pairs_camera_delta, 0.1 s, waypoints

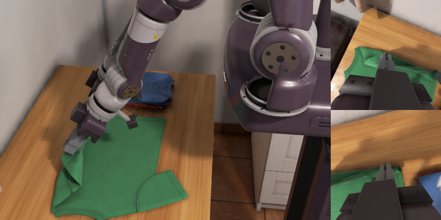R -216 -3 1214, -52 66 54, 12 -57 81, 5. L -223 86 1010, -61 67 43, -8 -59 81, 3. Base. Camera 1555, 0 -81 -59

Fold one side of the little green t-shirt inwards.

R: position x=+0 y=+0 z=+0 rotation rx=-0.2 ry=+0.2 rz=-0.3 grip=+2 | L: position x=+0 y=+0 z=+0 rotation rx=+0.0 ry=+0.5 rz=+0.0 grip=-3 | base forward=+0 left=+0 turn_left=+0.0
